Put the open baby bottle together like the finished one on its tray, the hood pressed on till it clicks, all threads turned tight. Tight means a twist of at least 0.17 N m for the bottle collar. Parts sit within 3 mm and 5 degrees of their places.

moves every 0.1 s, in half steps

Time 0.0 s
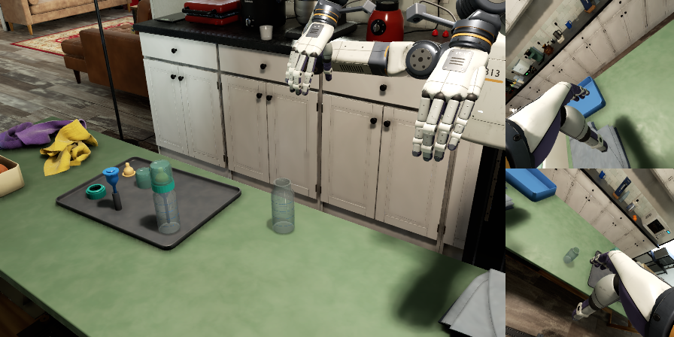C528 R535600536500600500437500422096t515488623i521606624m504606625r487607622l472604602e543605618 L568588426500600500563500578096t515512623i521394624m504394625r487393622l472396602e657575429

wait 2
Ri501500500r500489501l500498501
Ri502500500m501500500r500458494l502476507
Rm502500500r502436467l506446496
Rm502500500r503447447l507438468
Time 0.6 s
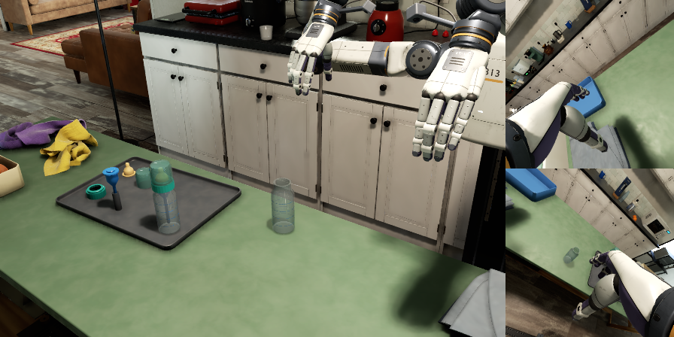C528 R535600536500600500437500422096t515488623i522605624m504606625r487580621l473591608e543605618 L568588426500600500563500578096t515512623i521394624m504394625r487393622l472396602e657575429

Ri501500500r502475452l504460454
Rl502486464
Rr500500493
Rr500500498l501500497
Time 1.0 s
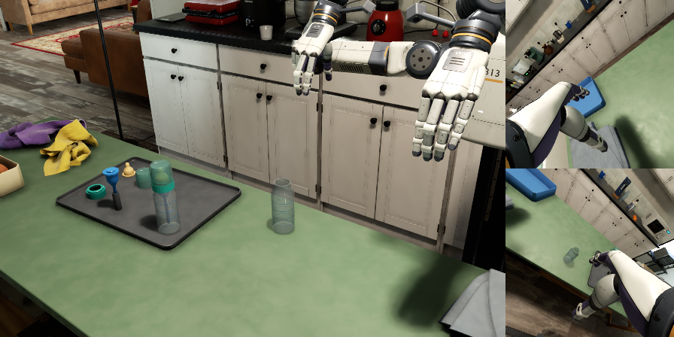C528 R535600536500600500437500422096t515488623i524605624m506606625r490540568l478538564e543605618 L568587426500600500563500578096t515512623i521394624m504394625r487393622l472396602e657575429

Rl501500498
Rr500500499l501500498 Li501500500r500511501l500502501
Li502500500m501500500r500542494l502524507
Rl500500498 Lm502500500r502564467l506554496
Li502500500r503553447l507562469
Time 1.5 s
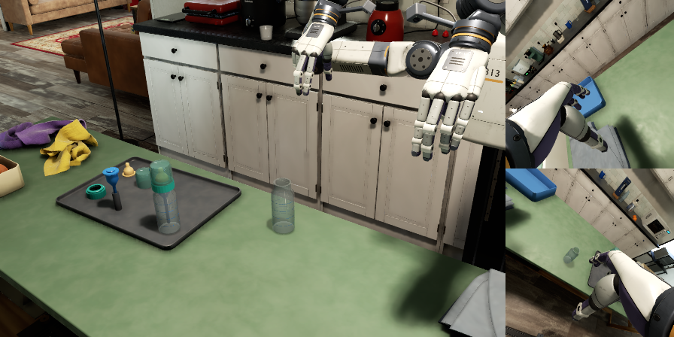C528 R535600536500600500437500422096t515488623i524605624m506606625r490540566l479538562e543605618 L568587426500600500563500578096t515512623i523395624m505394625r488435615l474420609e657575429

Lr502526452l504540454
Rl500501499 Ll502514464
Lr500500493l501500484
Lr500500498l501500497
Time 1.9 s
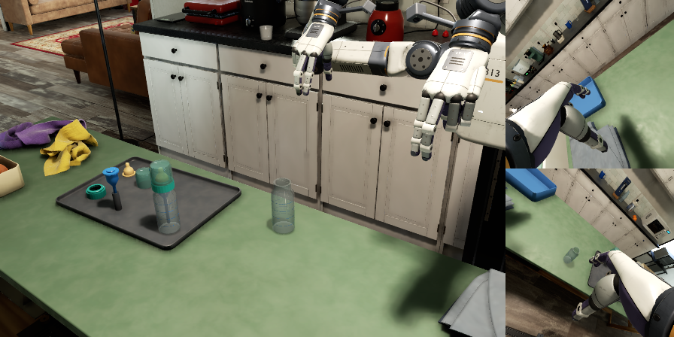C528 R535600536500600500437500422096t515488623i524605624m506606625r490540566l479539560e543605618 L568587426500600500563500578096t515512623i524395624m506394625r490460568l478461565e657575429

Ll501500498 B500497500
Lr500499499l500500498 B500490502
B500479503
Ll500500498 B500468505
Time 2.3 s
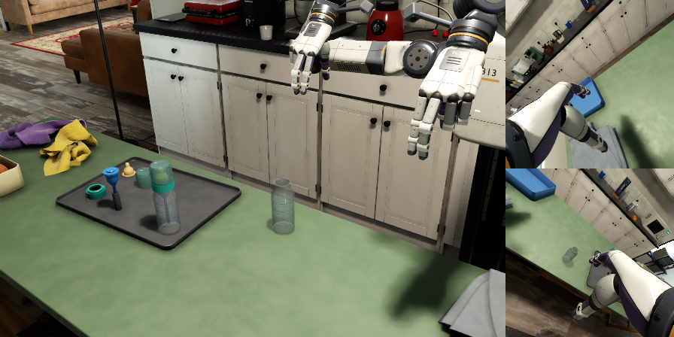C528 R532599537500600500437500422096t515488623i524605624m506606625r490540566l478539560e539604620 L566587428500600500563500578096t515512623i524395624m506394625r490460566l479461562e655575431

B500458506
B500451507
B499444508
B498439509
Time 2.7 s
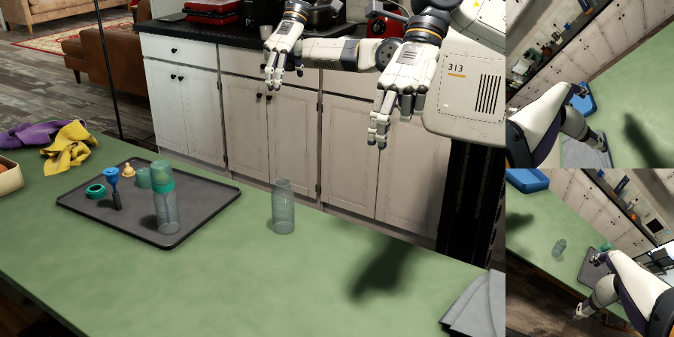C528 R516600548500600500439500421096t515488623i524605624m506606625r490540566l478539560e522604630 L552588439500600500561500579096t515512623i524395624m506394625r490460566l478461560e641575444

B499435509
B498433509
B497433510
B497436510
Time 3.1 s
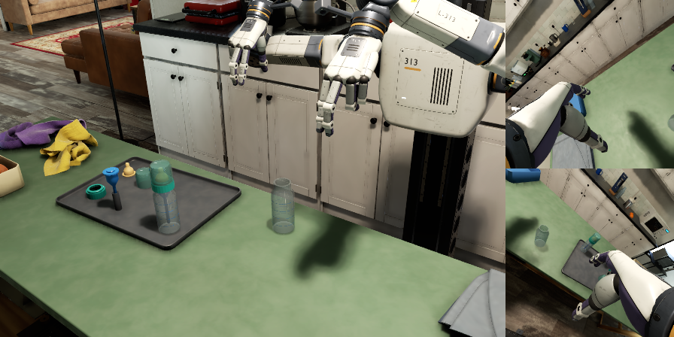C528 R493600563500600500441500419096t515488623i524605624m506606625r490540566l478539560e497604645 L532588455500600500559500581096t515512623i524395624m506394625r490460566l478461560e622575462

B497439509
B497443508
B496449507
B497458506
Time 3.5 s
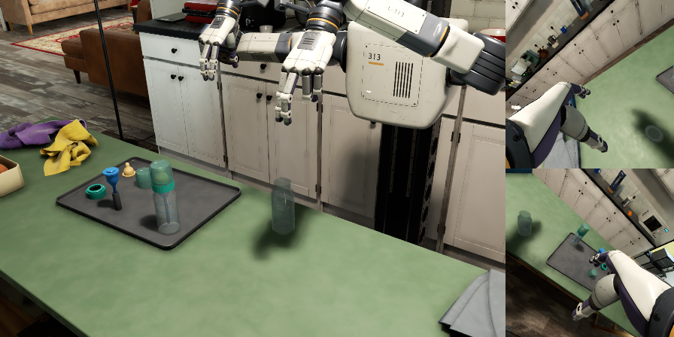C528 R476600574500600500443500418096t515488623i524605624m506606625r490540566l478539560e476605658 L518588467500600500557500582096t515512623i524395624m506394625r490460566l478461560e605575478

B498467505
B498476504
B498486502
hold
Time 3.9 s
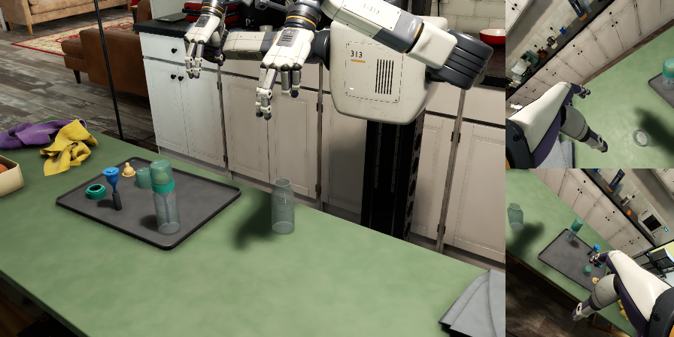C528 R465600581500600500444500417096t515488623i524605624m506606625r490540566l478539560e467605663 L509588475500600500556500583096t515512623i524395624m506394625r490460566l478461560e598575485

hold
hold
hold
hold
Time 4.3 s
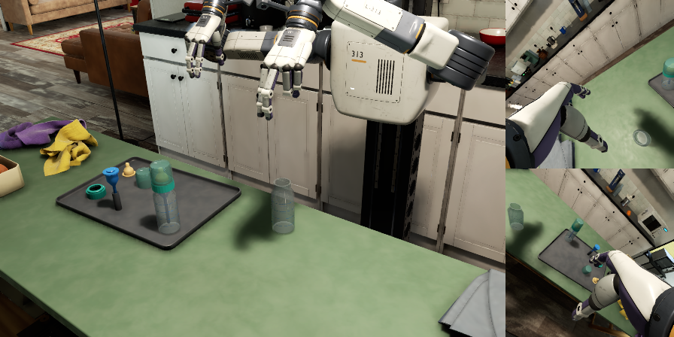C528 R466600581500600500444500417096t515488623i524605624m506606625r490540566l478539560e467605663 L509588475500600500556500583096t515512623i524395624m506394625r490460566l478461560e598575485

hold
hold
hold
E501500
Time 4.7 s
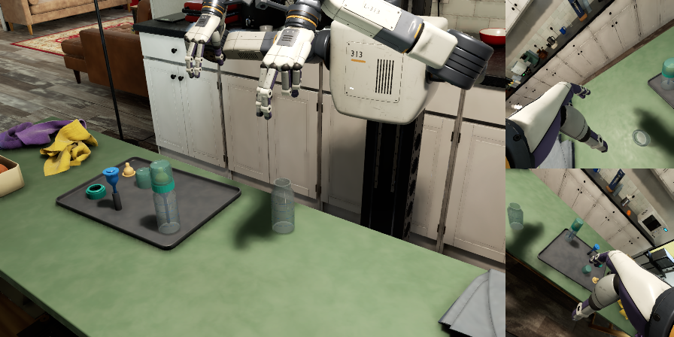C528 R466600581500600500444500417096t515488623i524605624m506606625r490540566l478539560e467605663 L509587475500600500556500583096t515512623i524395624m506394625r490460566l478461560e598575485

E515501
E542502
E572503
E591504
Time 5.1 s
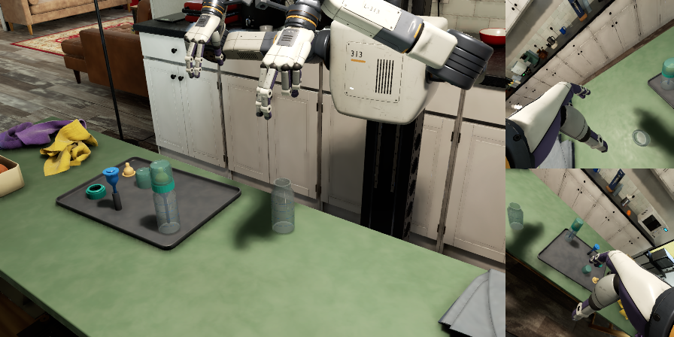C528 R466600581500600500444500417096t515488623i524605624m506606625r490540566l478539560e467605663 L509587475500600500556500583096t515512623i524395624m506394625r490460566l478461560e598575485

E588504
E564503
hold
hold
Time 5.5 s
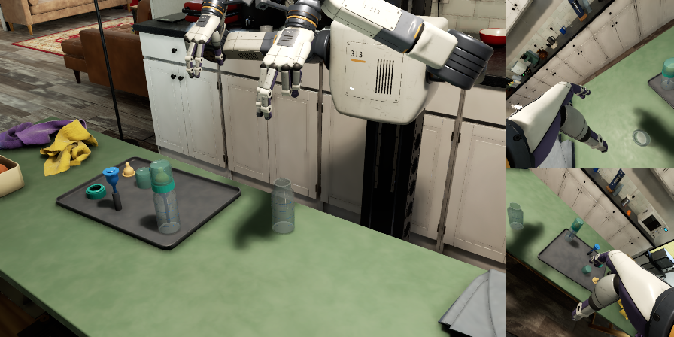C528 R466600581500600500444500417096t515488623i524605624m506606625r490540566l478539560e467605663 L509588475500600500556500583096t515512623i524395624m506394625r490460566l478461560e598575485

hold
hold
hold
hold
R488526493500490500500t500502501i500497501m500498500 L509516501505500508500t500498501i500503501m500502500
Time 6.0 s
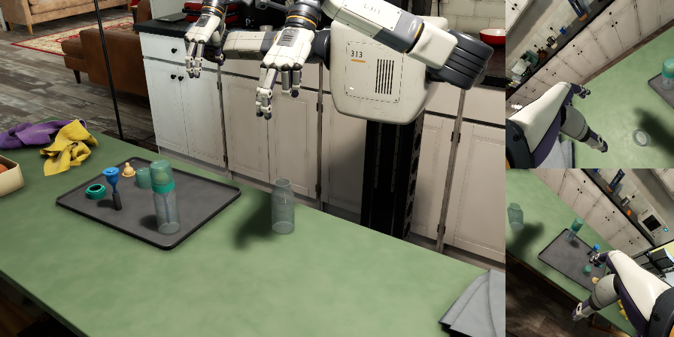C528 R466600581500600500445500417096t515488623i524605624m506606625r490540566l478539560e467605663 L509588475499600500556500583096t515512623i524395624m506394625r490460566l478461560e598575485

R474556484500480500500t500512501i500485501m500488500 L521534501511498516500t500488501i500508501m500512500
R460576473500474500500t500511501 L526550500516498524500
R452580468500470500500t500514501i500489500m500488500 L529556499517498529500t500493500i500505500m500505500
R446580462500466500500t500512500i500490500m500488500 L531560500519498530500i500502500m501500500l500499499
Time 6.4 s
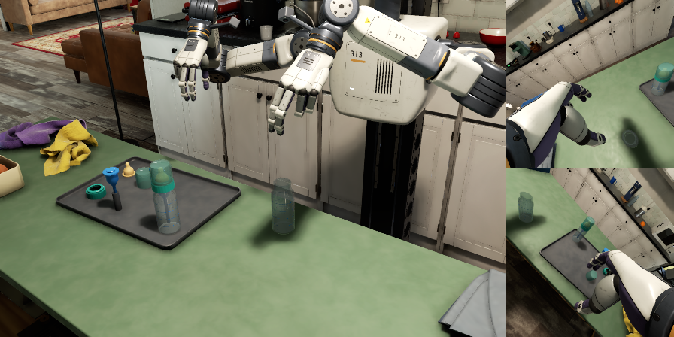C528 R457616575501600500463500407076t515501625i524590626m506593625r490540566l478539560e467621659 L514598476481597511554501584083t515501624i524403625m506404625r490460566l478461560e609586478

R443572455499466502500t500513500i500489500m500488500 L529560502519498530500t499500500i500503500m500501500
R438562448499474502500t500511500m500488500 L528562501519498530500t500499500
R436550444t500515499m500494499r500500499l500500499 L529564499520500531500e582576489
R434534440499510502500t500503500m500496500 L529566499520500531500m500501500
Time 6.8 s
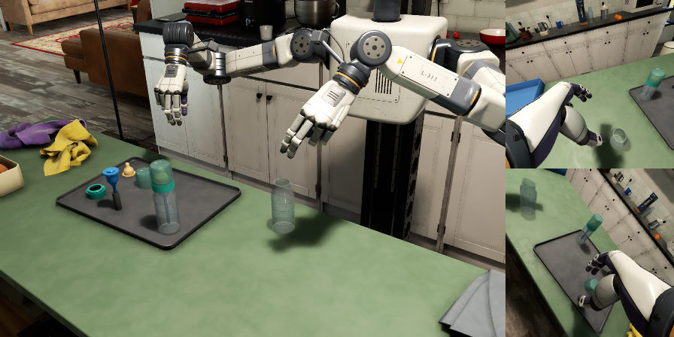C528 R445628566501600500478500402051t515514624i524580626m506581625r490540566l478539560e467623656 L519610476462590523553501585080t515501624i524406625m506405625r490460566l478461559e625603474

R434520436499528502500t501515498i499491499m500492498e476496448 L528564501520498531500
R433508433499538502500t500496500i500499500m500499500l501500500e476518421 L527564502519498530500
R432500427499540502500i500501500r500500501 L525566501519498530500
R430490424499540502500 L523566500519498533500
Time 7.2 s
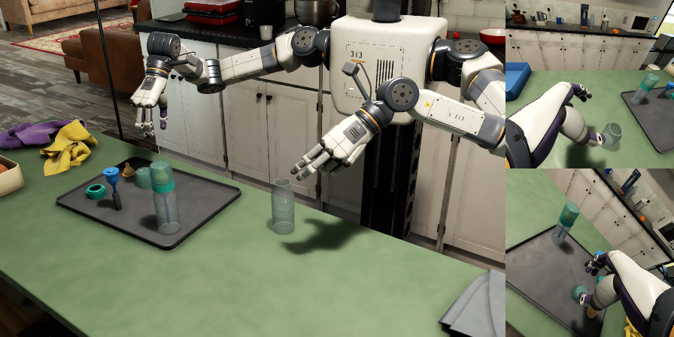C528 R429631549501600500453500412047t515517624i523578625m506578625r490540566l479539559e461625641 L524625477440572535552501586080t515500624i524406625m506405625r490460566l478461559e642620476

R430480419499540502500 L524566503519498533500
R428476418499538502500 L526566504520498531500
R428476418499538502500 L522568502520498531500
R431480422499538502500 L518566504519498530500e553548540
